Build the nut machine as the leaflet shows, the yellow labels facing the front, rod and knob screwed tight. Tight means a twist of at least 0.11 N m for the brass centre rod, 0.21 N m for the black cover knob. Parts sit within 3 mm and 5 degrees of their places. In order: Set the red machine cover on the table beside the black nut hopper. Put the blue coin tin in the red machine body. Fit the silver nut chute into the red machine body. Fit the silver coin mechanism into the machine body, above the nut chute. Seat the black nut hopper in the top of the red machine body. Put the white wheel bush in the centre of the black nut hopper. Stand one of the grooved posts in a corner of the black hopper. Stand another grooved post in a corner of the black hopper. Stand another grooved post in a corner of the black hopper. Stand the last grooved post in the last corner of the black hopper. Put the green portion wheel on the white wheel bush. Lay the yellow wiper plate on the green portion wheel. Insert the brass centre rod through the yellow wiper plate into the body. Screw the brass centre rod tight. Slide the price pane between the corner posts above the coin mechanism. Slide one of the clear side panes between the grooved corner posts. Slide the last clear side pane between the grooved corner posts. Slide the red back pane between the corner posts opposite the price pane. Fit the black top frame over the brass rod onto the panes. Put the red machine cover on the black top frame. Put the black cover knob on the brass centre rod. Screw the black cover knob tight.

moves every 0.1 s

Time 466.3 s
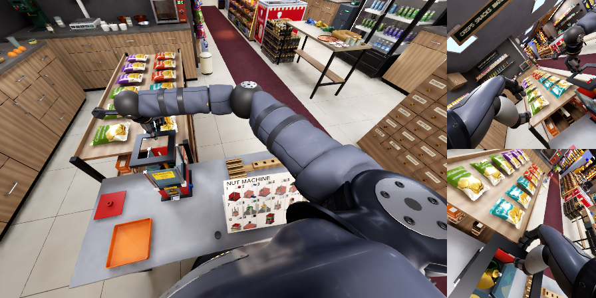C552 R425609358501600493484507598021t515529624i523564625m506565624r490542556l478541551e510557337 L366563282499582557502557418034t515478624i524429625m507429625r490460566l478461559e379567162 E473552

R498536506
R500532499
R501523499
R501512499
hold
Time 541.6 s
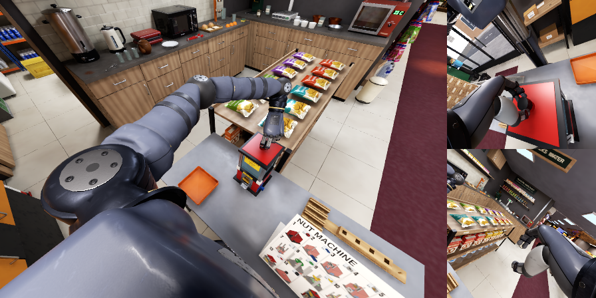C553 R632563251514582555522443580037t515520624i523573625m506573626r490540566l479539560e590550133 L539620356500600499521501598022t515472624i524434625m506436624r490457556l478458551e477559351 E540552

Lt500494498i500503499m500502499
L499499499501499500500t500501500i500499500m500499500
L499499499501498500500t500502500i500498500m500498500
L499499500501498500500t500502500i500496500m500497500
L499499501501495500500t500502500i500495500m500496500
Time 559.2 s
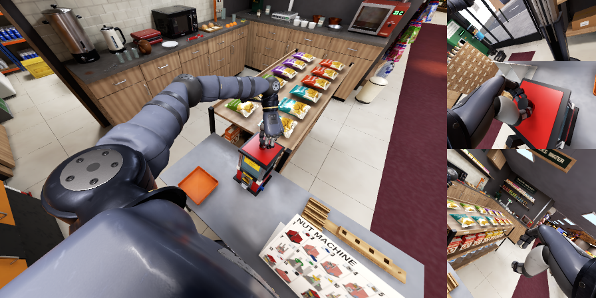C553 R632563251514582555522443579037t515520624i523573625m506573626r490540566l479539560e590550133 L539620356500600500489500599020t522472624i523436625m505437624r490457556l478459551e467559353 E540552

L499499499501531500500t493468487
L499499499500527500500
L499498500500517500500t491468487
hold
hold
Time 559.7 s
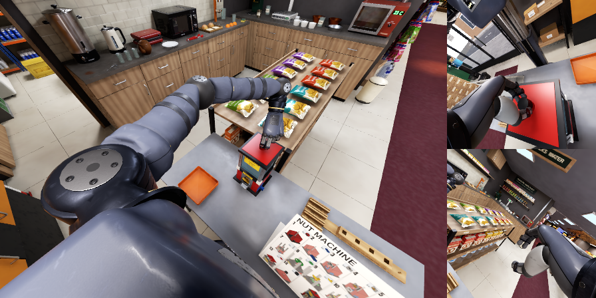C553 R632563251514582555522443579037t515520624i523573625m506573626r490540566l479539560e590550133 L539620356500600500520500598020t522472624i523436625m505437624r490457556l478459551e476559351 E540552

Lt490468486
hold
L499499499t495484495i499509497m501506497
L499499498t501500500i500501500m500501500
Lt500502500i500499500m500499500e502496501
Lt499502500i500497500m500497500
Lt499502500i500496500m500496500
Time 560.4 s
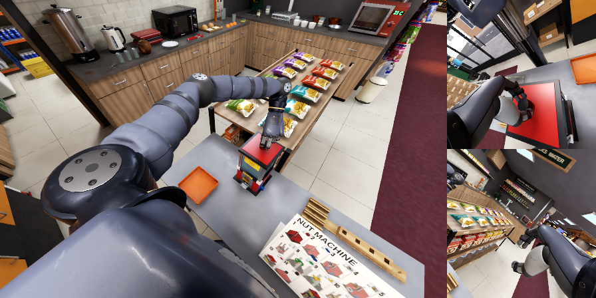C552 R632563251514582555522443579037t515520624i523573625m506573626r490540566l479539560e590550133 L539620356500600500520500598026t523476624i523434625m505435624r490457556l478459551e477558352 E540552

L500500499t497507500i500492500m500491500r500501502l500501501
Lt494507500i500493500m501492501r500503503l501503503
Lt493505500r500502506l501502505
Lt496501500m501498500r500501504
L499500500500497500500t498500500i500499500m501498500r500500503l500500502
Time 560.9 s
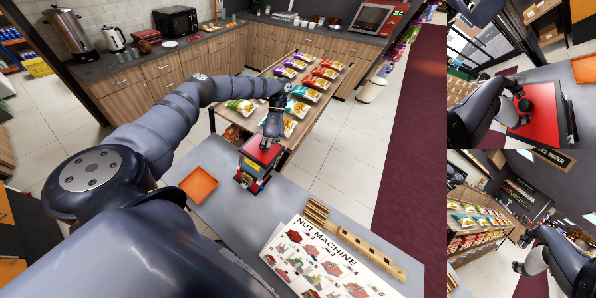C552 R632563251514582555522443579037t515520624i523573625m506573626r490540566l479539560e590550133 L539620356500600500520500598041t516482624i523426625m506426625r490460562l479461556e477558352 E540552

L499500500500491500500i500499500r500500502l500500502
L500500500500480500500r500500502
L500500500500466500500r500500502
L499500501500460500500r500500502l501500502e461498506
L498499500500463500500r500500502
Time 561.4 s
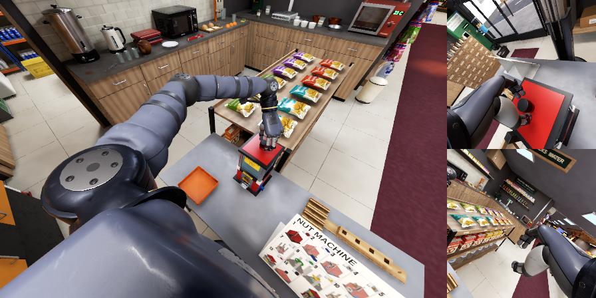C553 R632563251514582555522443579037t515520624i523573625m506573626r490540566l479539560e590550133 L539620356499600501468499595042t515482624i523425625m507425625r490460565l479461558e465558354 E540552

L499499500499474499500r500500502
L500500500499488499500l500500501
hold
hold
hold
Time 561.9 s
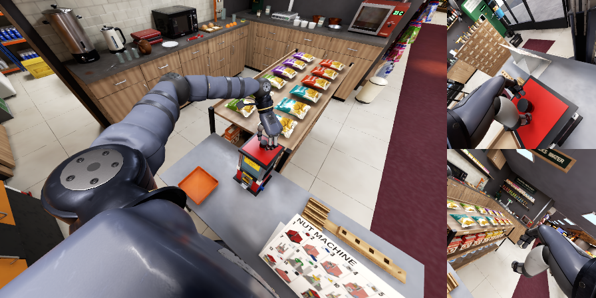C552 R632563251514582555522443579037t515520624i523573625m506573626r490540566l479539560e590550133 L539620356500600500453500588042t515482624i523425625m507425625r490460566l479461560e457558354 E540552

Lt500495500i500504500m500505500
hold
Lt499495500i500504500m500505500
Lt499496500i500504500m500505500
Lt500496500i500504500m500505500
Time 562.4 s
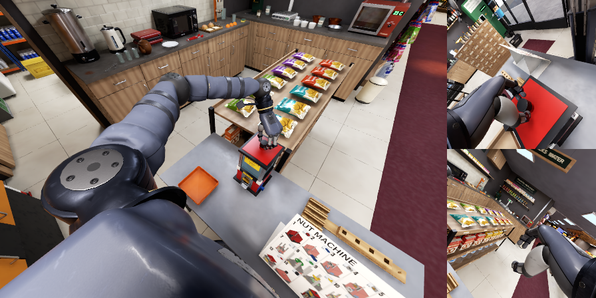C552 R632563251514582555522443579037t515520624i523573625m506573626r490540566l479539560e590550133 L539620356500600500453500588030t515477625i523431625m507432625r490460566l479461560e458558354 E540552

Lt500501500i500504500m500505500
Li500504500m500505500
Li500504500m499500500
Li500504500m500499500
L500500500i500504500
Lt500498500i501500500m500501500
Lt501486497i499505498m500507497r500500499l500499499
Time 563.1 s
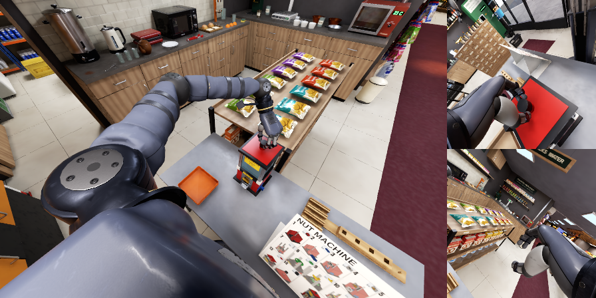C552 R632563251514582555522443579037t515520624i523573625m506573626r490540566l479539560e590550133 L539620356500600500453500588028t515479625i524437626m506434626r490460566l479461560e458558354 E540552

Lt502478494i498509497m499510496r500500497l501500497
Lt501481495l501500497
Lt501479495i499510497m499509497r500500497l501500497
Lt502476493i499512496m500511496r500500497l501500497
Lr500500497
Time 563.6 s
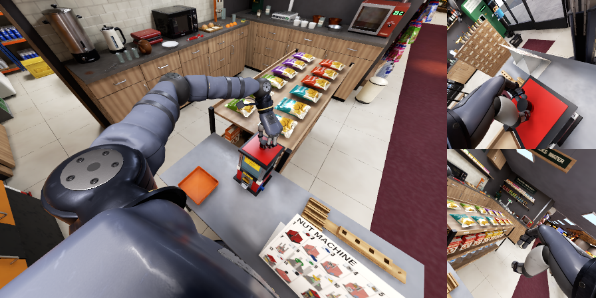C552 R632563251514582555522443579037t515520624i523573625m506573626r490540566l479539560e590550133 L539620356500600500453500588023t515475624i524437625m506436625r490460562l479461556e458558354 E540552

Lt502474492i498513496m500512495r500500497l500500498
Lr500500497l500500498
L500499500500502500500
L500500500500506500500t502475492r500499498l500499498
L500500500501512500500t503473491i498514495
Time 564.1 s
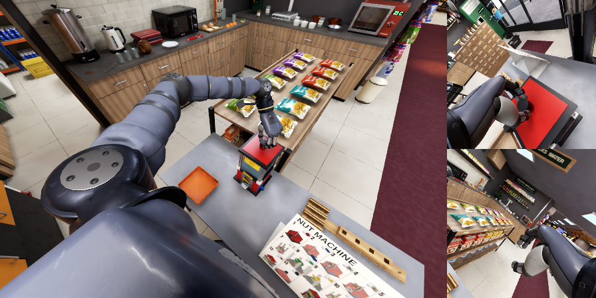C552 R632563251514582555522443579037t515520624i523573625m506573626r490540566l479539560e590550133 L539620356500600500456500590023t515475624i524437625m506437625r490460558l479461552e459559354 E540552

L500500500501518500500t503470489i497515494m499513494
L499500499500523500500t501467488i497517494m499515494r499499499l500499499
L499500500500527500500t499466487i497519493e527498497
L499499500500530501500r500499499
L499499499500530501500t494467487r500498499l500499500
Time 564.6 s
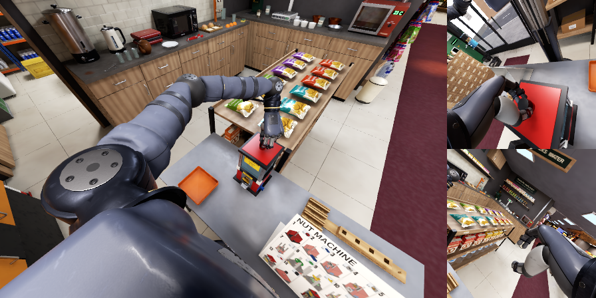C553 R632563251514582555522443579037t515520624i523573625m506573626r490540566l479539560e590550133 L539620356500600500494500600020t523473624i524437625m504439625r490459557l478459551e471559353 E540552

L499499499500523500500
L499499500501512500500t489468487m501513494
Lt487469487
L500499500
Lt485469487
hold
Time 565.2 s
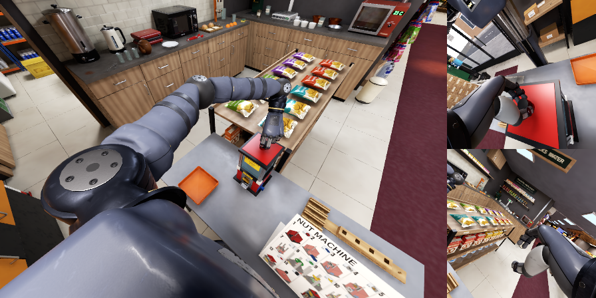C552 R632563251514582555522443579037t515520624i523573625m506573626r490540566l479539560e590550133 L539621356500600500520500598018t525472624i523438625m504439624r490457556l478458551e477559351 E540552

Lt483469487
L501498500
hold
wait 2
Lt492484495i499509497m501507497
Lt500499500i500501500m500501500
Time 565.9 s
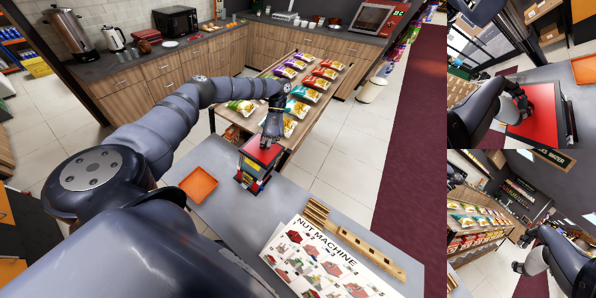C553 R632563251514582555522443579037t515520624i523573625m506573626r490540566l479539560e590550133 L539620356500600500520500598019t524472624i524438625m504438625r490457556l478458551e477559351 E540552

Lt500501500i500498500m500499500
Lt499502500i500497500m500497500
Lt498503500i500497500m500496500
Lt495507500i500492500m500491500r500501502l500501501
Lt491507500i500492500m501492500r500500504l500501503
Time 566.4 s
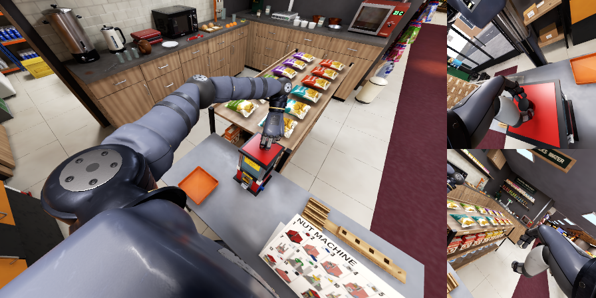C552 R632563251514582555522443579037t515520624i523573625m506573626r490540566l479539560e590550133 L539620356500600500521500598033t523479624i524431626m504431625r490458557l478459552e477558351 E540552

Lt492503500i500495500r500501503l500501503
Lt495500500m502498500r500502506l501502506
Lr500502505
Lt499499500r500501505l500500503
Lt499499500r500500502l500500502
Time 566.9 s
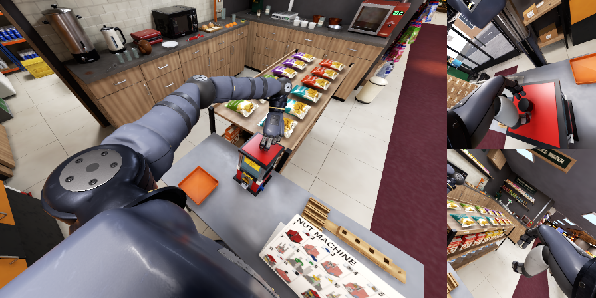C552 R632563251514582555522443579037t515520624i523573625m506573626r490540566l479539560e590550133 L539620356500600501521500598037t516480624i524427626m506427625r490460565l478461558e477558351 E540552

Lr500500502
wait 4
L499501500
hold
hold
hold
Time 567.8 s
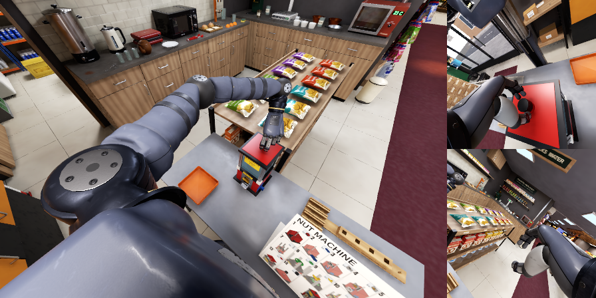C552 R632563251514582555522443579037t515520624i523573625m506573626r490540566l479539560e590550133 L539620356500600501521500598037t515479624i524427626m506427625r490460566l478461559e477559351 E540552

L500499501500492500500t500502500i500497500m500497500
L499499502500482500500e484497504
L499500502500468500500
L499500501500456500500
L498500500500451499500e451500506
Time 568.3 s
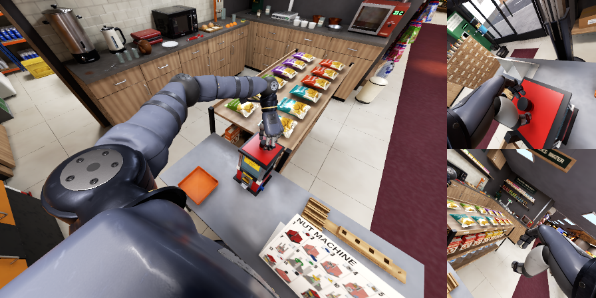C552 R632563251514582555522443579037t515520624i523573625m506573626r490540566l479539560e590550133 L538620356499600501467499594041t515481624i524425626m506424625r490460566l478461559e465559354 E540552

L499500500500450499500
L500499499500455499500
L500499499499463499500e467492499
L501499499499478499500
hold
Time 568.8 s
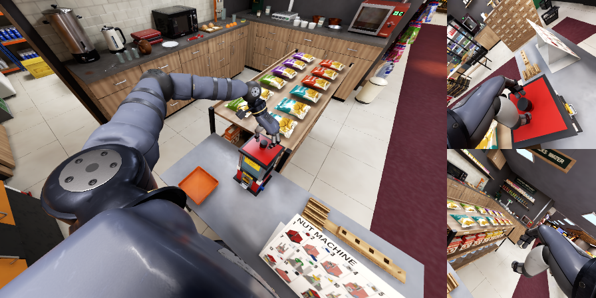C552 R632563251514582555522443579037t515520624i523573625m506573626r490540566l479539560e590550134 L539620356500600500417500556041t515481624i524425626m506424625r490460566l478461559e446556354 E540552

L500501500
hold
hold
hold
Lt500495500i500506500m500505500
hold
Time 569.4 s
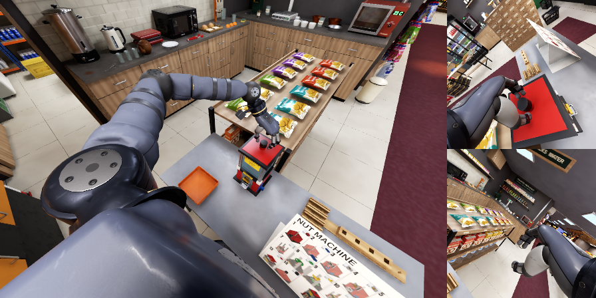C552 R632563251514582555522443579037t515520624i523573625m506573626r490540566l479539560e590550133 L539620356500600500417500556039t515480624i524426626m506425625r490460566l478461559e446556354 E540552

Li500506500m500505500
Lt500496500i500506500m500505500
Li500506500m500505500
Lt500497500i500506500m500505500
Lt499500500i499502500m500501500
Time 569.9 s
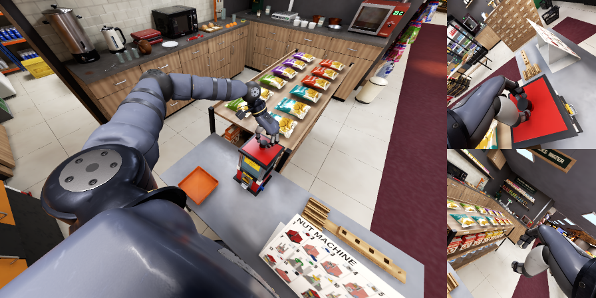C552 R632563251514582555522443579037t515520624i523573625m506573626r490540566l479539560e590550133 L539620356500600500417500556026t515475624i524434626m506433626r490460566l478461559e446556354 E540552

Lt501487497i499507498m500506498r500500499l501500499
Lt502474491i498513495m499511495r500500497l501500497
Lt504466486i497518493m499516492
Lt503468487m499516493r500500497l501500497
Lt503468487i497518494m500517493r500500497l501500498
Lr500500497l500500498
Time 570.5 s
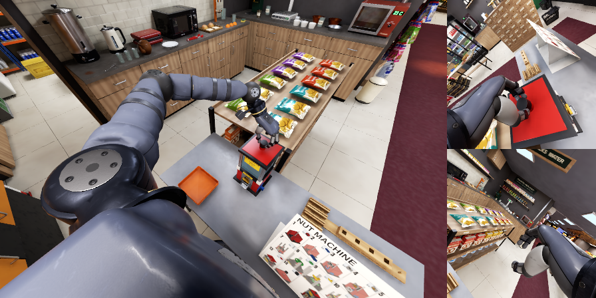C552 R632563251514582555522443579037t515520624i523573625m506573626r490540566l479539560e590550133 L538621356500600499417500556022t515472624i524436625m506434625r490460562l479461555e446556354 E540552

Lr500500497l500500498
hold
L500499501501503500500r500499497l500499498
L500499501501508500500
L500499501500516500500
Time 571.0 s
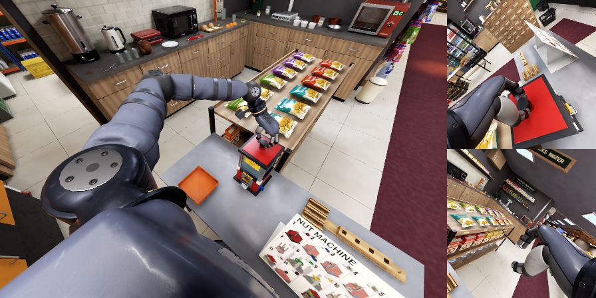C552 R632563251514582555522443579037t515520624i523573625m506573626r490540566l479539560e590550133 L538621356500600500420500561022t516472624i524436626m506434625r490459558l479460552e447557354 E540552

L500499501500525501500r499499499l500499499
L500499500501532501500
L499499500500536500500t497468487m499514494r500499499l500499499
L498499499500538500500e536501498
L498499499501539501500t490469487i498520493r500499499
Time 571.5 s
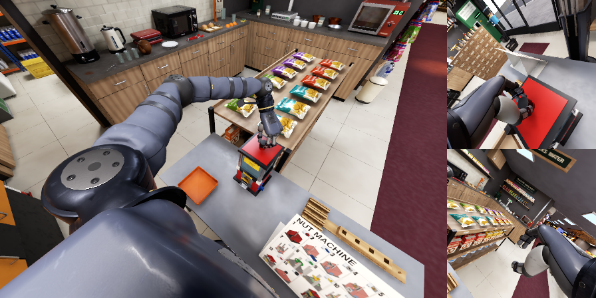C553 R631563251514582555522443579037t515520624i523573625m506573626r490540566l479539560e590550133 L539621356501600500467500594019t526470623i523435626m504438624r490458557l478459551e462559354 E540552

L498499499501539501500
L498499499500537501500t487470487i498521492r499499499e535495493
L498499500500528501500
L498498500501514501500t485470487m502510495
hold
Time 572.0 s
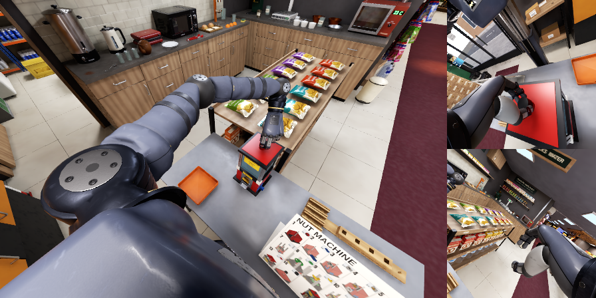C552 R631563251514582555522443579037t515520624i523573625m506573626r490540566l479539560e590550133 L538621356500600500519500598019t525470624i523435626m504438624r489457556l478459551e476558352 E540552

Lt484470486
Lt483470486i498520493
Lt492484495i499510497m501506498
Lt501500500i500501500m500501500
L498499500t501501500i500498500m500499500
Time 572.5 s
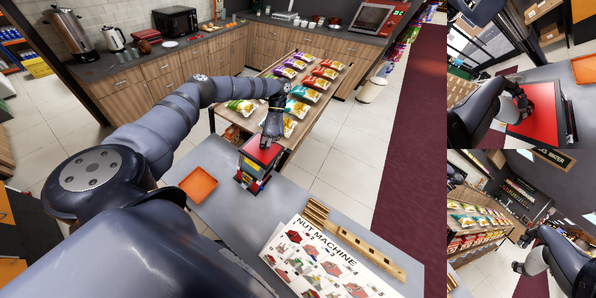C552 R632563251514582555522443579037t515520624i523573625m506573626r490540566l479539560e590550133 L539620356500600500520500598021t525471624i523434626m505437625r489457556l478459551e477558351 E540552

L498499500t500502500i500497500m500498500
Lt499503500i500496500m500496500
Lt496508500i500493500m500492500r500501502l500501502
Lt493511501i500491500m501487500r501503503l501503503
Lt492508500m501490500r500502506l501502505
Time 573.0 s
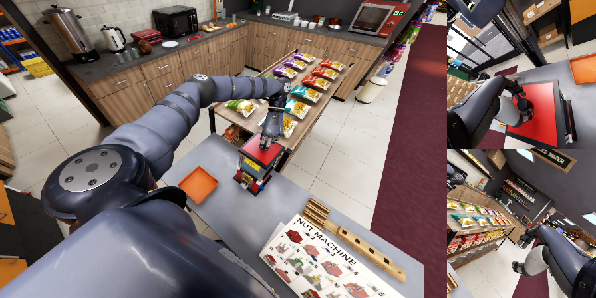C552 R632563251514582555522443579037t515520624i523573625m506573626r490540566l479539560e590550133 L538620356500600500520500598038t522480624i523426626m505427625r490459558l478460553e477558351 E540552

Lt494504500m501496500r500501504
Lt496501500
Lr500500502l500500502
Lr500500502
Lt499500500r500500502l500500502
Lr500500502l501500502
Lr500500502
L500495500r500500502
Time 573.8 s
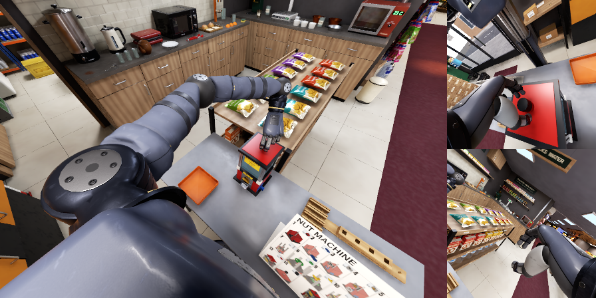C552 R632563251514582555522443579037t515520624i523573625m506573626r490540566l479539560e590550133 L538620356500600501520500598046t515484624i523422626m506423625r490460565l479461559e477558352 E540552

L500485500
L500475500499499500500
L499469500499497500500
L496467501497490500500
L491467503495481500500e477488506
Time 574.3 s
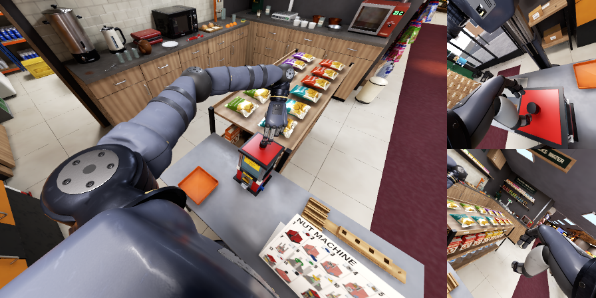C552 R632563251514582555522443579037t515520624i523573625m506573626r490540566l479539560e590550133 L538607356500600498513502599046t515484624i523422626m506423625r490460566l479461559e473553353 E540552

L485470506493474500500e467489507
L480475508492471500500
L477478508491471498500
L477480507492472497500
L477482507492472497500
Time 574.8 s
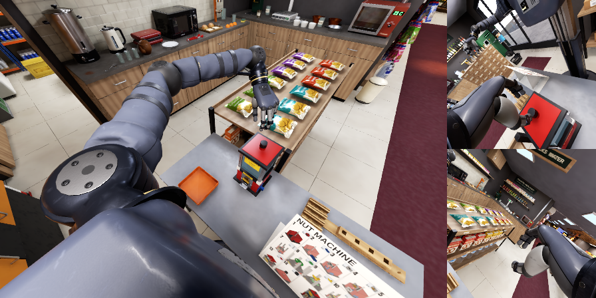C553 R632564251514582555522443579037t515520624i523573625m506573626r490540566l479539560e590550133 L528594359506599486462516591046t515484624i523422626m506423625r490460566l479461559e450551355 E540552

L478484506493471496500e446497493
L478484506493471495500
L477484506494471494500
L477484506495471494500
L478484506495472493500
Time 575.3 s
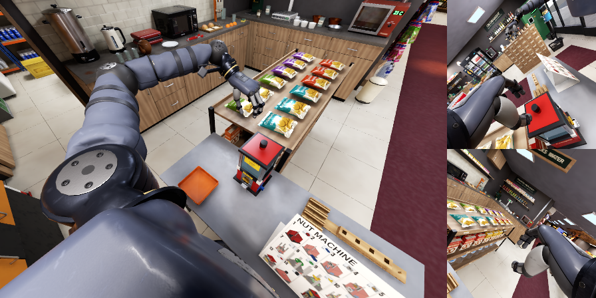C553 R632563251514582555522443579037t515520624i523573625m506573626r490540566l479539560e590550133 L516584363525595482422530555046t515484624i523422626m506423625r490460566l479461559e421549347 E540552

L478485505496472493500
L478485504497471493500
L477484504498471492500
L477483505498472492500
L476482505499472492500
